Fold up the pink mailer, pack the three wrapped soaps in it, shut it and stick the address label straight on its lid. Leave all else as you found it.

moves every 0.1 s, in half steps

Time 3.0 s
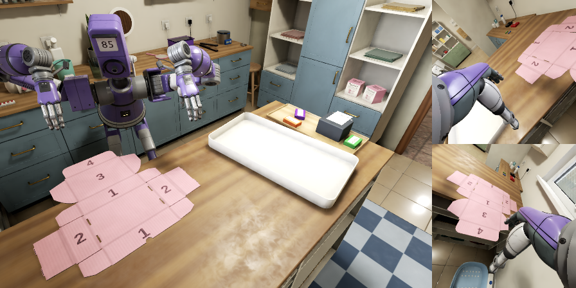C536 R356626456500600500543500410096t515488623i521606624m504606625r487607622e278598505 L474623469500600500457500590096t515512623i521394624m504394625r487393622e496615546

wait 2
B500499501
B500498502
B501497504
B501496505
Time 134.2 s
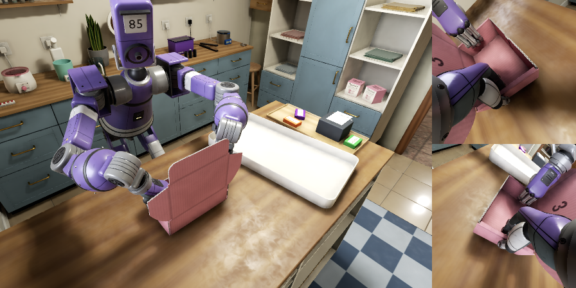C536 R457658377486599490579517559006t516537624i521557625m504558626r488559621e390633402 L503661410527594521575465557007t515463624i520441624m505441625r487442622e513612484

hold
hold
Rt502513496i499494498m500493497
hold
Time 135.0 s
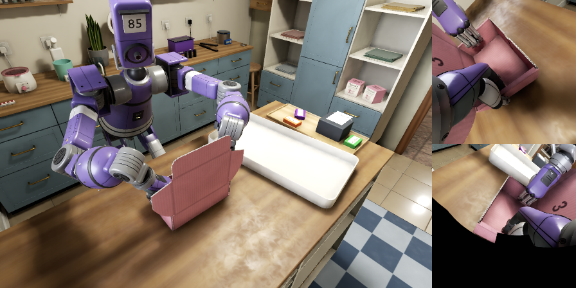C536 R460658383487599489579517559006t516536624i521557625m504558625r488559621e390634402 L506661414527594521575466557007t515463624i520441624m505441625r487442622e515613487

R527504540500504500500 L529502538
R527504540 L529502538500502500500
R526502542 L529502538
R526502542500502500500 L529504537502502500500
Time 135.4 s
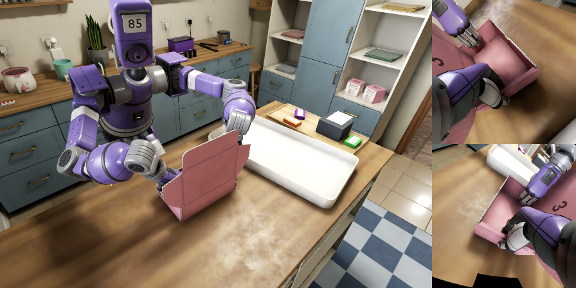C536 R466659392486599489580517557006t516536624i521557625m504558625r488559621e393636404 L513662423528594520576466556007t515463624i520441624m505441625r487442622e521614495

R525504538t501510497i500495499m500495498 L528504534t501493498i500505499m500503500r500502499
R514502521t500503499i500498499m500498499 L516502522t500498500i500502500m500501500r500501500
Rt500499500i500501500m500501500r500501500 Lt500501500i500499500m500499500r500499500
Rt500499500m500501500r500502500 Lt500501500r500498500
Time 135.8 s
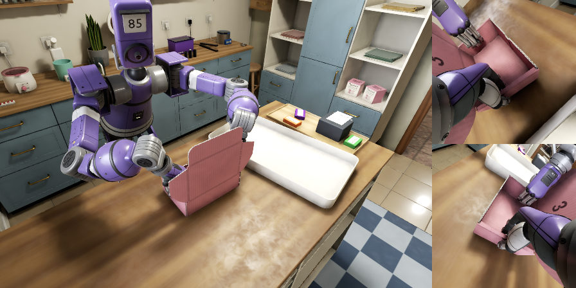C536 R469659396486598489580517557008t515535624i521558625m504559626r488559621e395638404 L515662426528594520576466555010t515464624i520439625m505440625r487442622e524615500

Rt500498500i500502500m500502500r500503500 Lt500502499i500498499m500498499r500497500
R500500500t500498500i500502500m500502500r500503500 Lt500502500i500498500m500497500r500497500
Rt500495500i500506500m500506500r500506500 Lt500507500i500494500m500494500r500493500
Rt500491500i500510500m500510500r500509500 Lt500509501i500492501m500493500r500491500
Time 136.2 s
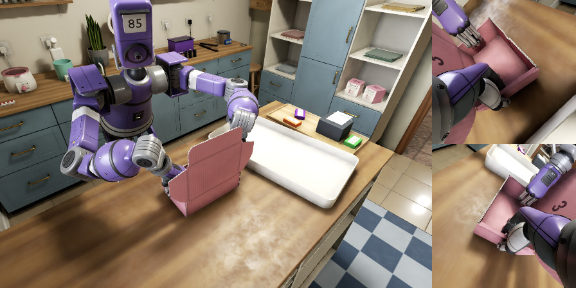C536 R468659395486599490581517557016t515531624i521562625m504563626r488565621e395638404 L516662426528594521576465555018t515468624i521435624m504435625r487436622e524615500

Rm500508500r500507500 Lt500508501i500493501r500492500
Lt500505500i500497501
hold
Rt500499500
hold
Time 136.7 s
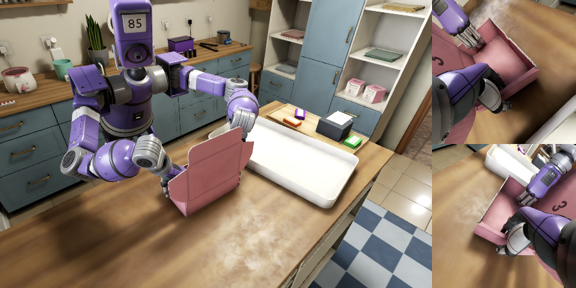C536 R468659395486599490581517557029t515525624i521569625m504569626r488570621e395638404 L515662426528594521576465555029t515475624i521430626m504431625r487430622e524615500

hold
R500494500 L500496500e500490500
R500462500 L500472500
R498428500500502498500 L502442500t500504500i500497500m500497500r500497500
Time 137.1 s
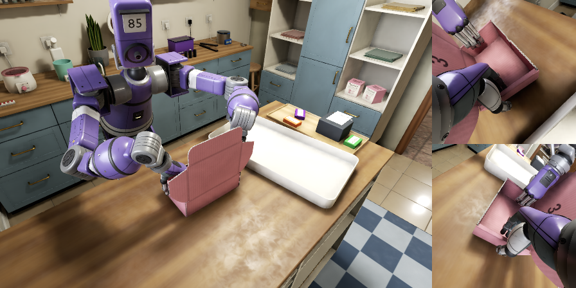C536 R469654395487599490581517557030t515525624i521569625m504569626r488570621e395636404 L516658426528594521576465555029t515475624i521430626m504431625r487430622e524613500

R494414499506510489500 L505416505498498500500t500509500i500492500m500491500r500492500
R487418493511518478500 L514408513498492500500t500514500i500487500m500486500r500487500
R469438483511522474500 L536434534496480499500t500514500i500486500m500486500r500486500e517470538
R452458476511522474500 L555470552494470499500e529486569
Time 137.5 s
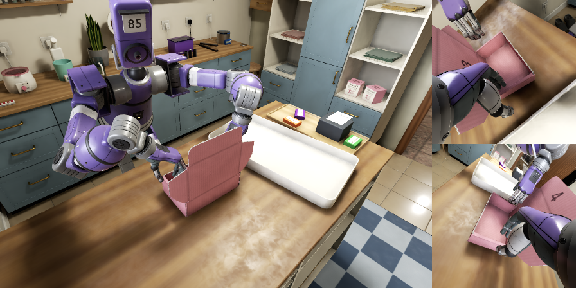C536 R464638393502600497589500546030t515525624i521569625m504569626r488570621e391632402 L521643431526594521570466563058t515489624i521416626m504416625r487416622e525605503

R435470467512522472500 L567488562494464499500e531498580
R426480463512522472500e403524505 L567496561494462499500e525502578
R422486460513522474500e404522511 L565500560492462498500e521504580
R422486460513520474500e411520517 L565500560492464498500e515506577
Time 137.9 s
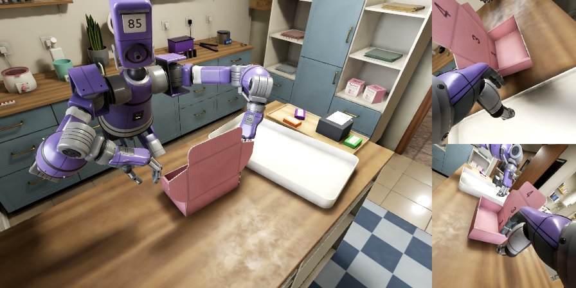C536 R449633386522597504593477530030t515525624i521569625m504570626r488570621e371637403 L535642445521595522549470582064t515492624i521414626m504414625r487413622e531605521

R422484460511522474500 L567500562494464499500e511504576
R426486463511522476500 L567500562494462499500
R455492479507512485500 L563500564492462498500
R487496493 L562498566492464498500
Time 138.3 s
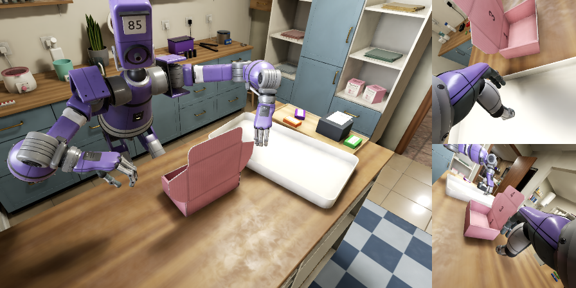C536 R437631380537593507591462517030t515525624i521569625m504569626r488570621e356641407 L549642458516596522524475594064t515492624i521413626m504414625r487413622e533607536

R500500498500500500500 L561500570494464499500
L557500571494464499500
L553500570494464499500e491500565
L555500570492464498500
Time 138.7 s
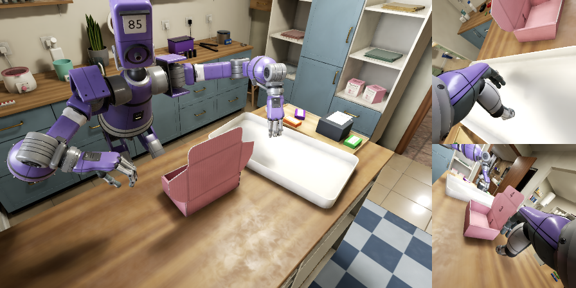C536 R437630380537593506591462517030t515525624i521569625m504569626r488570621e356641407 L561641473510597520497480598064t515492624i521413626m504414625r487413622e532608551

L557500573492462498500
L555502572494464499500
L555498570494464499500
R500500500 L555498572492462498500
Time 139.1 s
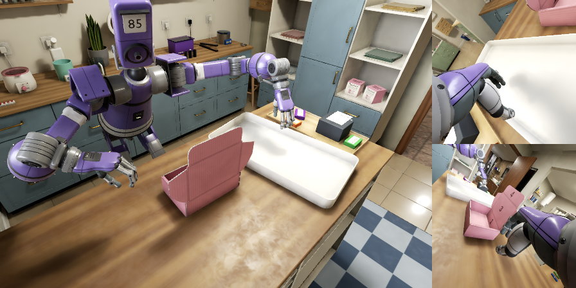C536 R437631380537593507591462517030t515525624i521569625m504569626r488570621e356641407 L573642489506598517470485594064t515492624i521413626m504414625r487413622e528610563

L557500573492462498500
L555500572494464499500
L555500572495464497500
L557498573493462496500
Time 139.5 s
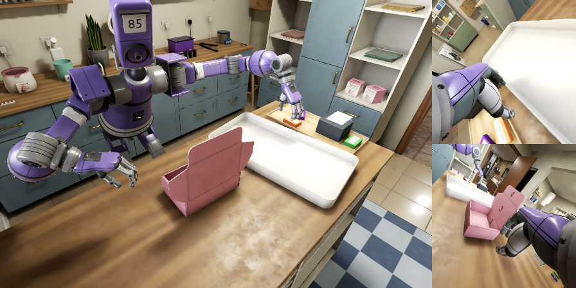C536 R438631380537593506591462517030t515525624i521569625m504569626r488570621e356641407 L586642505503599513445491583064t515492624i521413626m504414625r487413622e525611571

L555500572492462498500
L555500572494464499500
L555500570494464499500
L555500572494462499500
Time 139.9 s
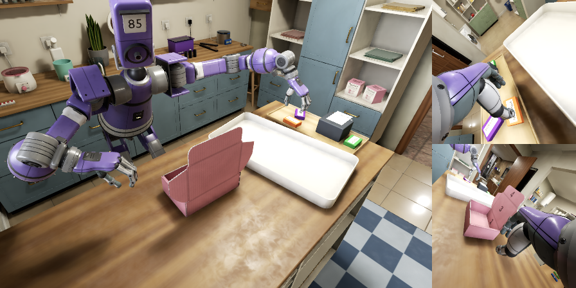C536 R437631380537593506591462517030t515525624i521569625m504569626r488570621e356641407 L598642520500600508424495564064t515492624i521413626m504414625r487413622e523611575

L555500572495464497500
L557500573493464496500
L555500572492462498500
L552506568494464499500
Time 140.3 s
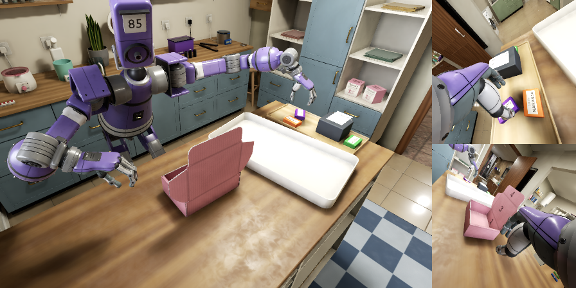C536 R437631380537593506591462517030t515525624i521569625m504569626r488570621e356641407 L610642536499600502409498541064t515492624i521413626m504414625r487413622e523611575

L542532555496472497500
L531554541496480497500
L516542524498488498500
hold
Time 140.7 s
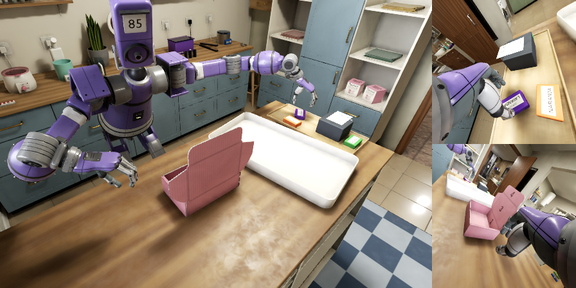C536 R438631380537593506591462517030t515525624i521569625m504569626r488570621e356641407 L615650543500600500404500529064t515492624i521413626m504414625r487413622e523613575

L500500498
L500500498500500500500
hold
L500506500
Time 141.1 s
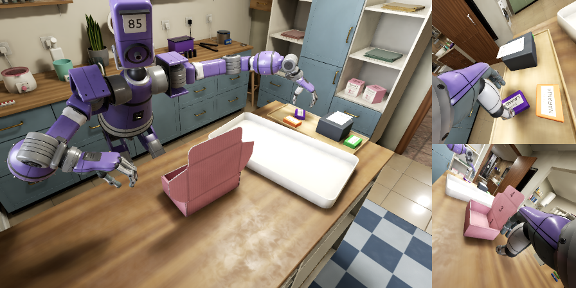C536 R438631380537593506591462517030t515525624i521569625m504569626r488570621e356641407 L615650543500600500404500528064t515492624i521413626m504414625r487413622e523613575

L501534496500502500500
L499562494
L500564498
L500550500t500495500i500502499m500503500r500503500
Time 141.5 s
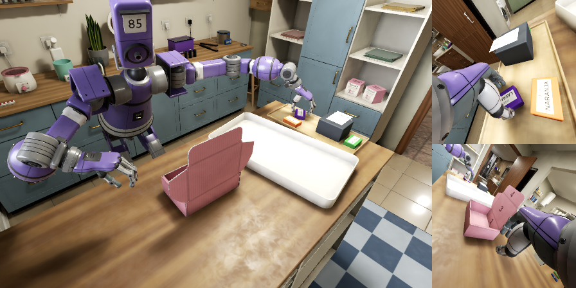C536 R438631380537593506591462517030t515525624i521569625m504569626r488570621e356641407 L615661542500600500404500529064t515492624i521414626m504414625r487413622e523614576

L500534500t500493500i500504499m500505500r500505500
L500524500i500505500
Lt500495500i500506500m500505500r500505500
L500504500t500496500i500506500m500505500r500505500
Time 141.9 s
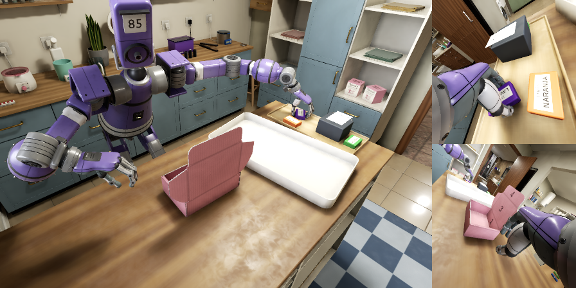C536 R437631380537593506591462517030t515525624i521569625m504569626r488570621e356641407 L615665542500600500404500529051t515486624i521420625m504420625r487419622e523615576

Lt500496500i500505500m500505500r500505500
Lt501500500i501500500m499500500r500505500
Lt501494500i500502500
Lt501488499i500505500m500501500r500501500
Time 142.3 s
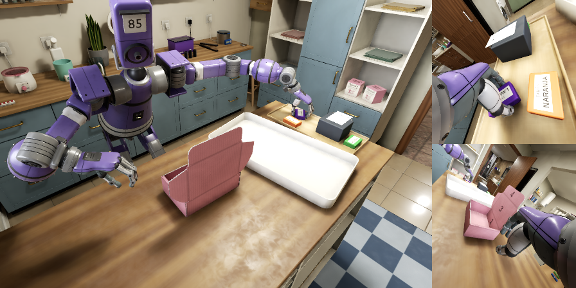C536 R437631380537593506591462517030t515525624i521569625m504569626r488570621e356641407 L615666542500600500404500529050t516485624i521421625m504421625r487423622e523615576

Lt500484498i500507499m500503499r500502500
Lt500486498
L500496500t500485498i500509499m500505499
L500476500r501503499
L500450500
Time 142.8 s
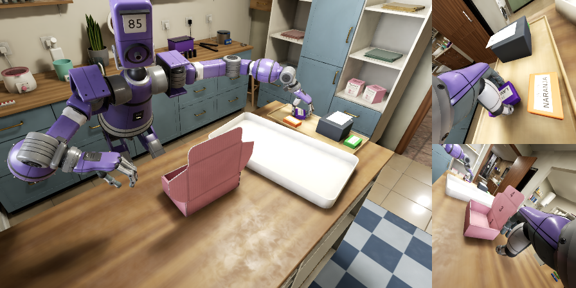C536 R438631380537593506591462517030t515525624i521569625m504569626r488570621e356641407 L615664542500600500404500529047t516484624i521422625m504422625r487423622e523615576

L500422500
L496404497500502500500
L485402485500508500500
L469416469500516500500
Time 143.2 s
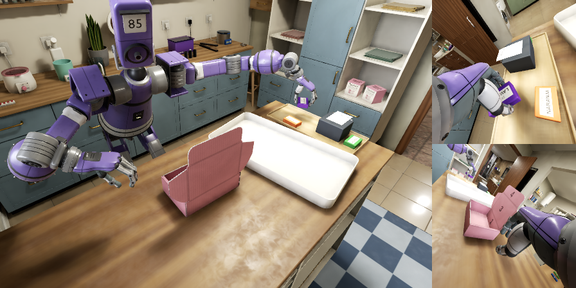C536 R438631380537593506591462517030t515525624i521569625m504569626r488570621e356641407 L614645541500600500405500532047t516484624i521422625m504422625r488423621e523612575

L449450451502524500500
L431480437502532500500
L423496427500536502500
L423502427500538502500
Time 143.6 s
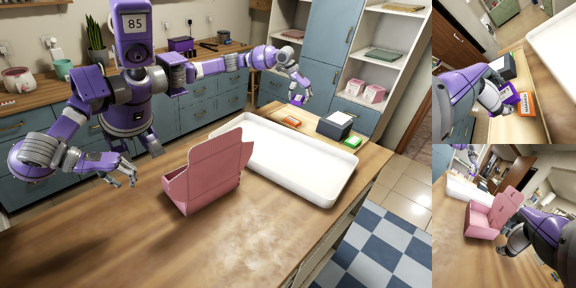C536 R437631380537593506591462517030t515525624i521569625m504569626r488570621e356641407 L601638528501600501414500551047t516484624i521422625m504422625r488423621e520611580

L423502427500538502500
L423502427500536502500
L425502428498536502500t499485497r500502500
L423502427498538502500
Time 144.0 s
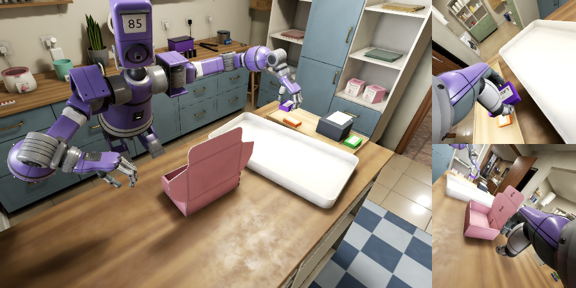C536 R437631380537593506591462517030t515525624i521569625m504569626r488570621e356641407 L584638513501600501431500573047t515484624i521422625m504422625r488423622e518611582

L423502427500538502500
L423500427500536502500
L423500425500536502500
L425500428500536500500
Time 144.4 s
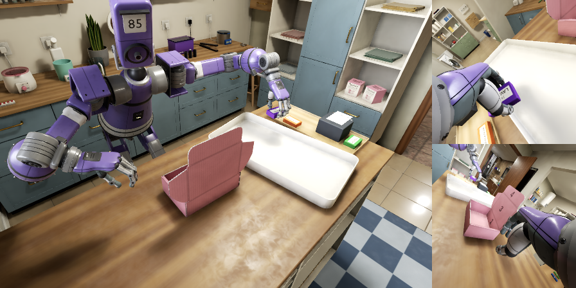C536 R438631380537593506591462517030t515525624i521569625m504569626r488570621e356641407 L567639497501600501454500589047t515484624i521422625m504422625r487422622e520612580

L426502430500536500500
Re500500500 L422502429500538502500e518498469
L423500427500538502500
L425496428498536502500
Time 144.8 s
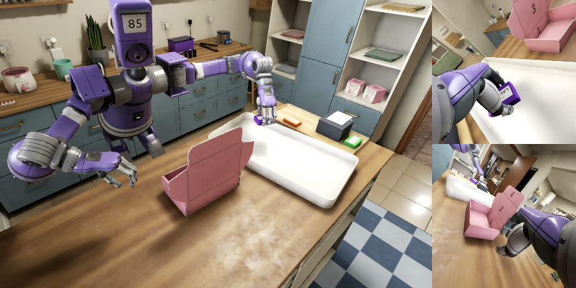C536 R438631380537593506591462517030t515525624i521569625m504569626r488570621e356641407 L551639482501600501480500598047t515484624i521422625m504422625r487422622e524611573

L423502427500536502500
L424500430500534500500
L425500428500536500500
L425500428500536502500e521496435
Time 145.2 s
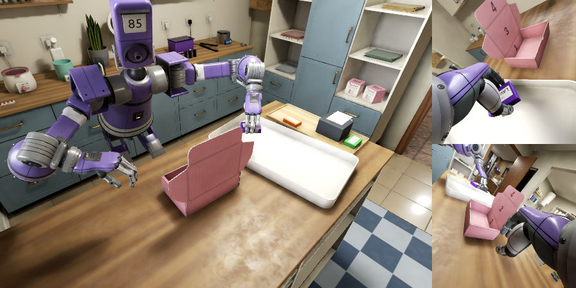C536 R437631380537593506591462517030t515525624i521569625m504569626r488570621e356641407 L534639466501600501507499600047t515484624i521422625m504422625r487422622e529612560

L424500430500536502500
L423498427500536500500
L425500428498536500500
L425500428498536500500
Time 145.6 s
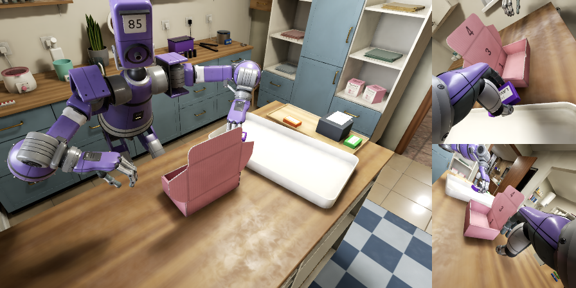C536 R437631380537593506591462517030t515525624i521569625m504569626r488570621e356641407 L517639451501600500534499594047t515484624i521422625m504422625r487422622e533612543

L423500427500538500500e501496406
L424500430500536500500e494492407
L424500430500536500500e488500406
L422500429500536502500e481502400
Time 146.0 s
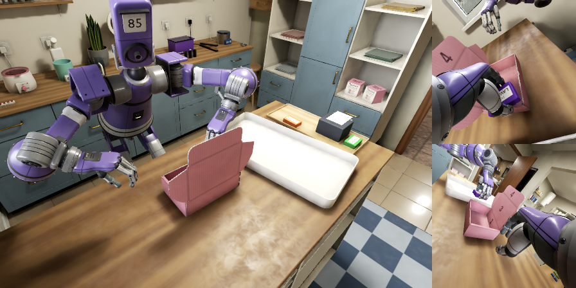C536 R437631380537593506591462517030t515525624i521569625m504569626r488570621e356641407 L501639436501600501558499581047t515484624i521422625m504422625r487422622e532611522

L423502425500536502500e472500396
L433508427498534500500e468502408
L462536437498524500500e470516427
L488558447500514500500e475530450
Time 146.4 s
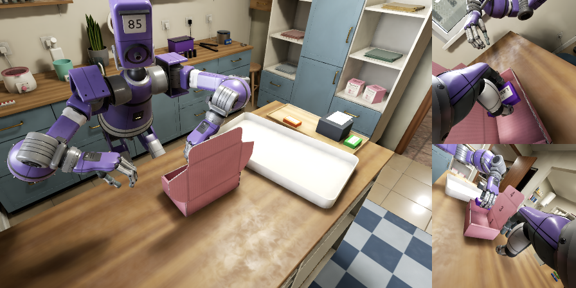C536 R437631380537593506591462517030t515525624i521569625m504569626r488570621e356641407 L487643420500600501576499565047t515484624i521422625m504422625r487422622e525613502

L502544470500506500500e487520475
L502516490498502500500
hold
hold
